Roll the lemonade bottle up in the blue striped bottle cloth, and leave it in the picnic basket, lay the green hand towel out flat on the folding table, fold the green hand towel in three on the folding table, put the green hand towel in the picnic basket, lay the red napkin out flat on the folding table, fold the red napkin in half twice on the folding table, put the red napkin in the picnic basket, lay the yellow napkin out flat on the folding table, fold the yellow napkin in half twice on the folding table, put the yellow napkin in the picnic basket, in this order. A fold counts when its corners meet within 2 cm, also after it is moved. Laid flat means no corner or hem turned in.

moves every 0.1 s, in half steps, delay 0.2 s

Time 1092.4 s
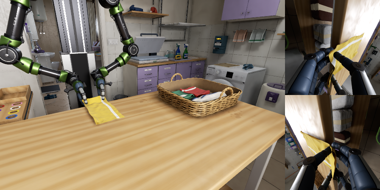C521 R415599460549570448463571560000t500492647i512506648m488507649e317528464 L438599474525570433537429440000t500511646i512495647m488497647e479528564

Rt500520490i500485493m500484492 Lt500491496i500507497m500508497
Ri500486493 Lt500486493i500512494m500512494
Lt500483491i500514493m500515493
hold
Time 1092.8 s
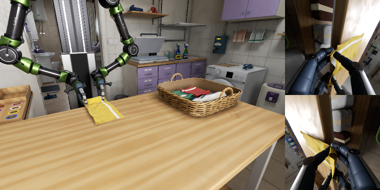C521 R415599460549570448463571560000t500493647i512504647m488506648e317528464 L438599474525570433537429440000t500510646i512496648m488497648e479528563

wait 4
R502484498500500502500 L504484497502500502500
R505470493503500504500 L505470493505498503500
R508458488507500505500 L509458490507498505500
R510456486511500506500 L510456488511500506500
R510454484513500508500 L512454486513500508500
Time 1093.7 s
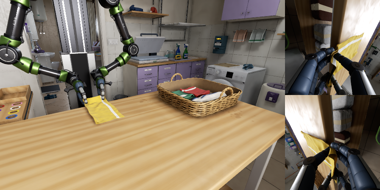C521 R416597460549570448462570560000t500493647i512504647m488506648e316527464 L438597474525571434537430439000t500509646i512496647m488497648e479528565

R512454484516500510500 L513454484516500510500
R511454482518500511500 L513454482518500511500
R513454482520500511500 L515454481518500513500
R513454480520500513500 L515454479520500513500
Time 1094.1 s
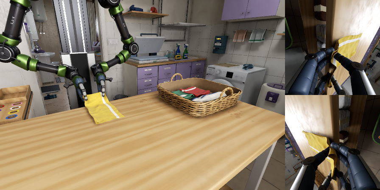C521 R417591458545576453459564565000t500493647i512504647m488506648e310526468 L440591472522576439540436435000t500509646i512496647m488497648e478526572

R514454477520500513500 L517454479520500513500
R516454477520500513500 L516454477520500513500
R518456475520500513500 L518454475520500513500
R518458473522500513500 L520458472520500513500
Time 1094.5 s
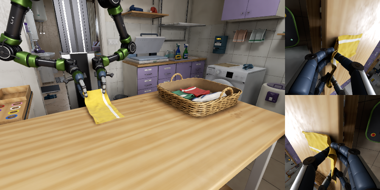C521 R419584455540584462455553572000t500493647i512504647m488506648e307525477 L442584469517584448545447428000t500509646i512496647m488497648e472525579

R519462470522500513500 L522462472520500513500
R521466470523500514500 L521466470523500514500
R523468468523500514500 L523468468523500514500
R523470466525500516500 L525470465525500516500
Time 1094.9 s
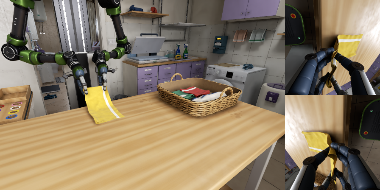C521 R422577451533590473452541577000t500493647i512504647m488505648e310526487 L445578465510590458548459423000t500509646i512496647m488497648e462526582

R524472464525500514500 L526472461525500516500
R526474461525500516500 L528474461525500516500
R528478459525500516500 L528476459525500516500
R527480457525500516500 L528480459525500516500
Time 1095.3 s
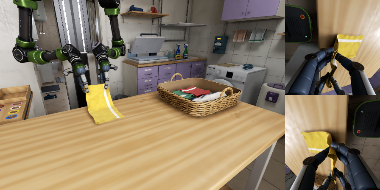C521 R426573446526595485449527582000t500493647i512504647m488505648e320531493 L448573460502596470551473418000t500509646i512496647m488497648e452530576

R527484457525500516500 L528484459525500516500
R528490459525500516500 L528490459525502514500
R528494459525500514500 L528494459525502514500
R526500459525500514500 L528500461525500514500
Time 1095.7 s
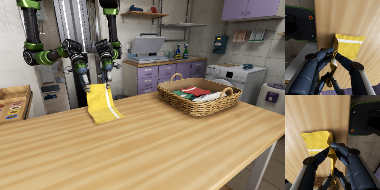C521 R430570440517598498448511585000t500493647i512504647m488505648e335535492 L452570454493598484553490416000t500509646i512496647m488497648e446535562

R526504459525500514500 L528504461523500514500
R526510461523498514500 L528510461523500514500
R526514461523498514500 L528514461523500514500
R526518461523500514500 L526518461523500514500
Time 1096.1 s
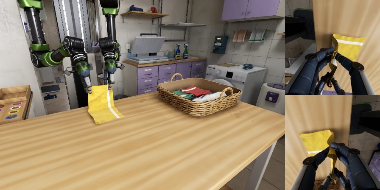C521 R434570433509599512448495585000t500493647i512504647m488505648e349537486 L457570447485599497553505415000t500509645i512496647m488497648e446537547

R524520462523500514500 L526520463523500514500
R522522464523500514500 L525522465522500513500
R520522464520500513500 L523522466520500511500
R521524468518500511500 L521524468518500511500
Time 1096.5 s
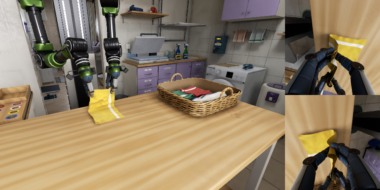C521 R438573427501597524448480583000t500493647i512504647m488505648e361536478 L461573441477597510552520417000t500509645i512496647m488497648e448536533

R519526468516500510500 L519526470516500510500
R517530471513500508500 L520530472516500510500
R516534473513500508500 L520534472513500508500
R516538473513500508500 L518538475513500508500
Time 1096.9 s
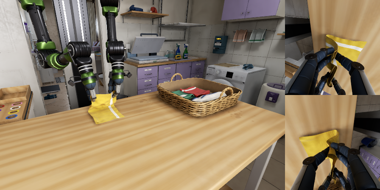C521 R442577422495594535450467580000t500493647i512504647m488505648e369534470 L464577436471594520550533420000t500509645i512496647m488497648e451535522

R514538475513500508500 L516538477513500508500
R509528482 L512526484
L507514491
hold
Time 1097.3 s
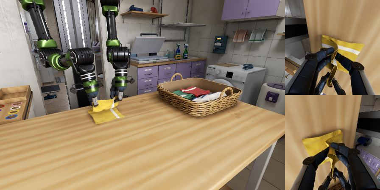C521 R444583417490590542452459577000t500493647i512504647m488505648e376532464 L467583432467590528548541422000t500509645i512496647m488497648e454532513

hold
hold
hold
R502504498500502502500 L502504498502500500500
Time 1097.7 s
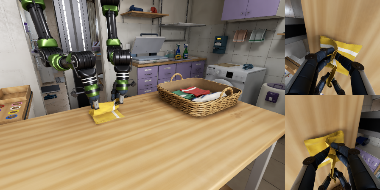C521 R445585416489589544452456576000t500493647i512504647m488505648e377531462 L468585430465589530547544423000t500509645i512496647m488497648e455531511

R505508493502502502500 L505508493502500502500
R507512491503502504500 L507512491504502501500
R506514489505502503500 L508514488
R505516491 L508514488502502502500
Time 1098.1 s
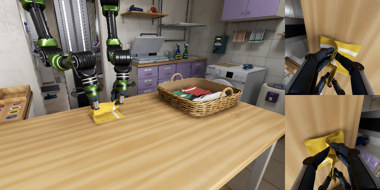C521 R445585416489589545453456576000t500493647i512504647m488505648e378530461 L468585430465589530547544424000t500509645i512496647m488497648e455531510

R505516491504504501500 L508516488503502504500
R505516491502504502500 L507516491505502503500
R505516491502504502500 L509516490
R505516491502502502500 L509516490504502501500
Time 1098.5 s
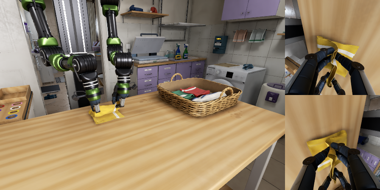C521 R447588414488587547454453576000t500493647i512504647m488505648e380529459 L470588428464588532546546424000t500509645i512496647m488497648e457529506

R505516493502502502500 L507518491
R503518493502502502500 L507518491502502502500
R503518493502502502500 L505518495
R501514496 L504512497
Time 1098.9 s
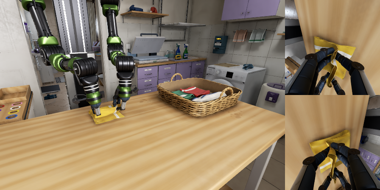C521 R448590413488587549456451576000t500493647i512504647m488505648e382528457 L471591426464586535544549425000t500509645i512496647m488497648e458528503

hold
hold
hold
hold
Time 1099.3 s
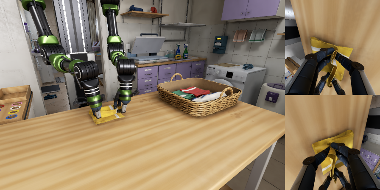C521 R448593412488586550457450575000t500493647i512504647m488505648e384527455 L472593425463586536543550425000t500509645i512496647m488497648e459527501

R498496502t500516492i500490495m500488494 Lt500487494i500510495m500511494
Rt500501496i500503498m500502497 L500496502t500500498i500496499m500496498
Rt500484499i500518500m500517499 Lt500515500i500481500m500480499
R498494502t500478499i500522500m500521499 L500494500t500520500i500478500m500479499
R500494502t500479501i500522501m500521500 L498494500t500519501i500479500m500478500
R500494502t500489500i500512500m500512500 L498494500t500510500i500488500m500487500
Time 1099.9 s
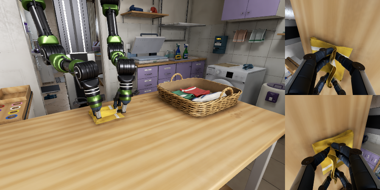C521 R448593412488586550457450575000t500491645i512508646m488508646e384527455 L472593425463586536543550425001t500511645i512492646m488493646e459527501

R500494502m500505500 L498494502i500495500m500494500
R500494500498500498500
R500494500 L500494502498500498500
hold
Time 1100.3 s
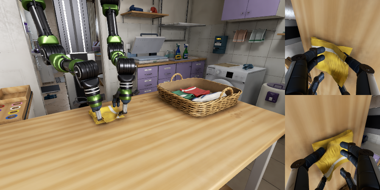C521 R448592412488586550457450575039t500471645i512528647m488528647e384527455 L472592425463586536543550425040t500529645i512473647m488472646e459526501

R500494502
L498496500
R500494502 L500494500
hold
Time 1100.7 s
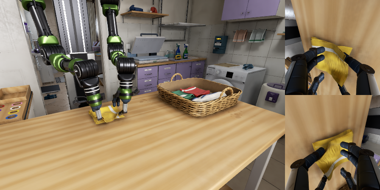C521 R449592411488586549457451576040t500471645i512528647m488528647e383527456 L472592425464586535544549424040t500529645i512472647m488472646e459527501

hold
hold
hold
L498498502
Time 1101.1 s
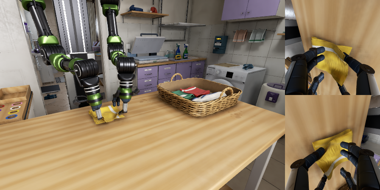C521 R449591411488586549457451576040t500471645i512528647m488528647e383527456 L472591425464587535544549424040t500529645i512472647m488472646e459527501

hold
R502498498498500498500 L502498498498500498500
R503498493496500499500 L503498493495500497500
R507498491493500497500 L507498491
R506498489493500497500 L506498489495500497500
R506498489493500497500 L508498488495500497500
R506498489495500497500 L508498488493500497500
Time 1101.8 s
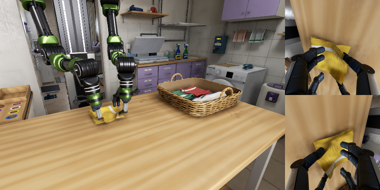C521 R449591410489587547456453577040t500471645i512528647m488528647e384527456 L473591424465587533544547424040t500529645i512472647m488472646e459527501

R506498489495500497500 L506498489493500497500
R508498488495500497500 L507498491493500497500
R508498488493500497500 L507498491493500497500
R506496489493500495500 L506496489493500495500
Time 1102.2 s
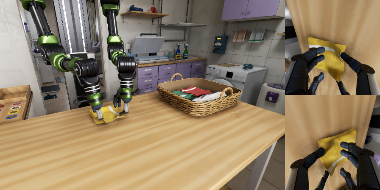C521 R451591408490589545456456578040t500471645i512528647m488528647e384527455 L474591421466589531545544422040t500529645i512472647m488472646e459526501

R505488493489500494500 L505490493489500494500
R502480498484500490500 L502478498484500490500
R500472502480500489500 L498470502480500489500
R499466504478500487500 L498466502480500487500
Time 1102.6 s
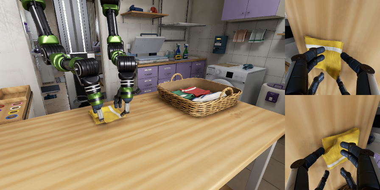C521 R452591406492591542455460579040t500471645i512528647m488528647e384527455 L475591419468591527546540421040t500529645i512472647m488472646e459527501

R497466505478500487500 L498466502478500487500
R496468503480500487500 L498468502480500487500
R498476502484500490500 L498476502
L498486502491500495500
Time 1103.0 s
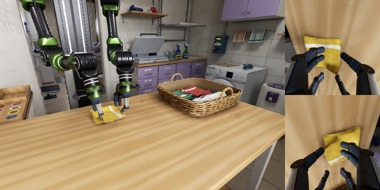C521 R452586406498595531453472583040t500471645i512528647m488528647e379530460 L475586419474595517548528417040t500529645i512472647m488472646e456530507

hold
hold
hold
hold
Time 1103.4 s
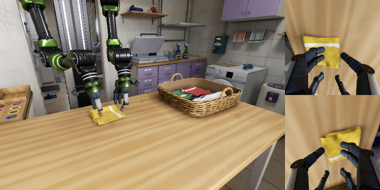C521 R452583406502597524452480585040t500471645i512528647m488528647e376531463 L475583419478597511549521415040t500529645i512472647m488472646e455531511

hold
hold
L498498502
L498496502
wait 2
L498498502
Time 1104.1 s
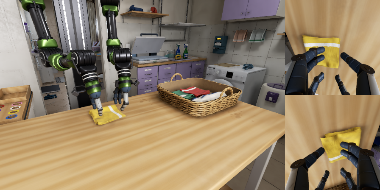C521 R452583406502597524452480585040t500471645i512528647m488528647e376531463 L475583419478597511549521415040t500529645i512472647m488472646e455531511

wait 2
R494500515491498495500
R489500530482496489500
R485504541473496484500
R481504546471496483500
R481506546468496481500
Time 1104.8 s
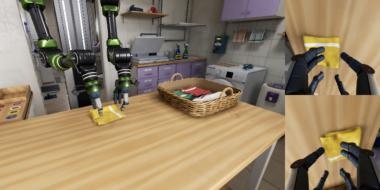C521 R452584407504598521450484585040t500471645i512528647m488528647e374533466 L475583419478597511549521415040t500529645i512472647m488472646e455531511

R479510544468496481500
R479514542471498483500
R478520540473498484500
R478524538475498484500
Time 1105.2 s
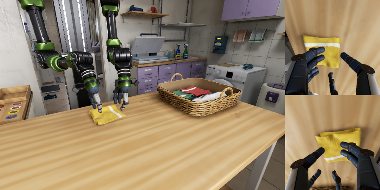C521 R449585414513599505448503585040t500471645i512528647m488528647e362536476 L475583419478597511549521415040t500529645i512472647m488472646e455531511

R481526534475498484500
R484526527482500487500
R491522518488500492500
R495518509
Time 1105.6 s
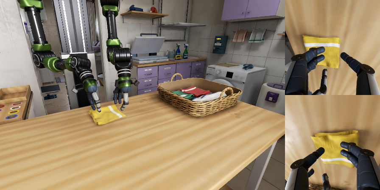C521 R446588419522597491448520583040t500471645i512528647m488528647e351537484 L475583419478597511549521415040t500529645i512472647m488472646e455531511

R497516505
R499514504
R499512504
hold
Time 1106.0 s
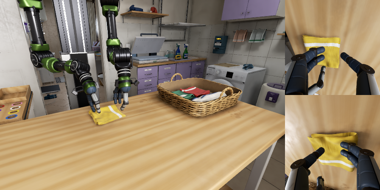C521 R445591421525596486449526582040t500471645i512528647m488528647e347537486 L475583419478597511549521415040t500529645i512472647m488472646e455531511

R498504502
hold
hold
hold
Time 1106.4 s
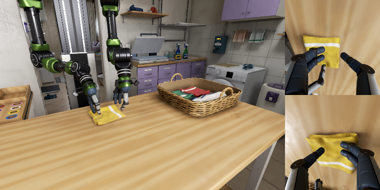C521 R445593421525596486449526582040t500471645i512528647m488528647e347537486 L475583419478597511549521415040t500529645i512472647m488472646e455531511

hold
R498498502
R495498505
R493498507
R493500507
R493500507
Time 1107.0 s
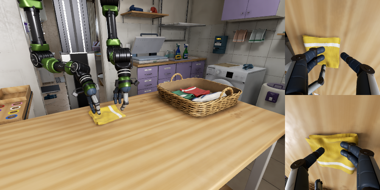C521 R445593421525596486449526582040t500471645i512528647m488528647e347537487 L475583419478597511549521415040t500529645i512472647m488472646e455531511

R493500507
R493498507
R493498507
hold
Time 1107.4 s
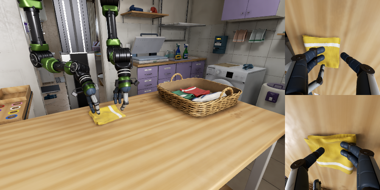C521 R444593422525596486449526582040t500471645i512528647m488528647e346537487 L475583419478597511549521415040t500529645i512472647m488472646e455531511

R497500505
hold
hold
R496500503
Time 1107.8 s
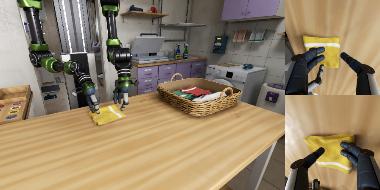C521 R443593423525596486449526582040t500471645i512528647m488528647e345536488 L475583419478597511549521415040t500529645i512472647m488472646e455531511

R497502505
R493502505
R493500507
R491500508
R491498508
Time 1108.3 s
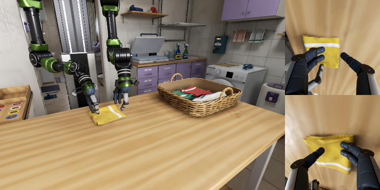C521 R443594423525596486449526582040t500471645i512528647m488528647e345536488 L475583419478597511549521415040t500529645i512472647m488472646e455531511

R491498510
R491498510
hold
hold
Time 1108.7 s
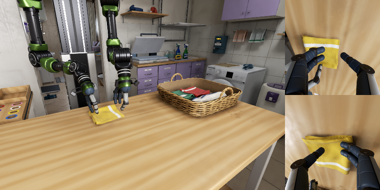C521 R441594424525596486449526582040t500471645i512528647m488528647e343536489 L475583419478597511549521415040t500529645i512472647m488472646e455531511

hold
hold
R498488500t500496500i500504500m500504500
R498478500t500488500i500512500m500512500
R500472500
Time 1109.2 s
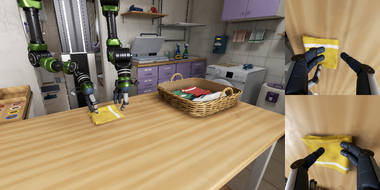C521 R441594425525596486449526582040t500471645i512528647m488528647e342536489 L475583419478597511549521415040t500529645i512472647m488472646e455531511

R502476498
R503482495504504501500
R505490491509510505500
R506496487515516506500
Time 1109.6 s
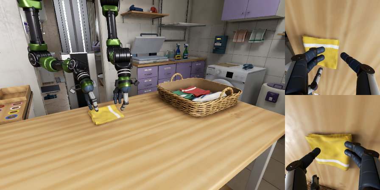C521 R441590424525596486449526582062t500460645i512539647m488539647e342536489 L475583419478597511549521415040t500529645i512472647m488472646e455531511

R505498483517518507500
R505500479519520507500
R506502477520520509500
R506502473520520509500
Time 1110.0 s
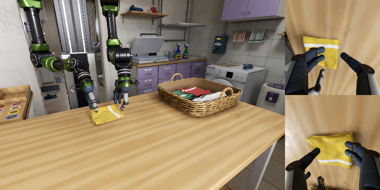C521 R442590422522597492455518588063t500459645i512540647m488539647e346537487 L475583419478597511549521415040t500529645i512472647m488472646e455531511

R506504473520520509500
R504504473520520509500
R504504477520520509500
R503504481520520509500
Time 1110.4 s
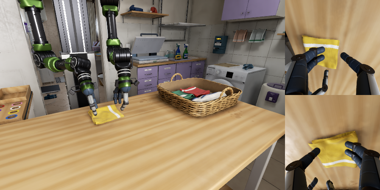C521 R443590418516599500465506593063t500459645i512540647m488539647e354537483 L475583419478597511549521415040t500529645i512472647m488472646e455531511

R504504485517520507500
R501508492515516506500
R501510496
R500514498
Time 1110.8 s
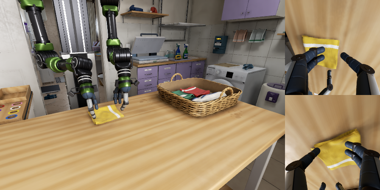C521 R443591415513599509475494597063t500459645i512540647m488539647e361536478 L475583419478597511549521415040t500529645i512472647m488472646e455531511

R498514500502502502500
R498512502
hold
hold
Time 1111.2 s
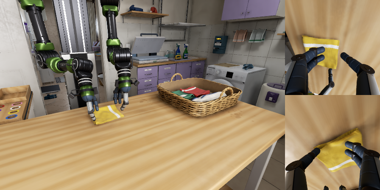C521 R443594415512599512478491597063t500459645i512540647m488539647e363536476 L475583419478597511549521415040t500529645i512472647m488472646e455531511

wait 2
R496504501500502500500
R496508501500504500500
R496510501
R496508501
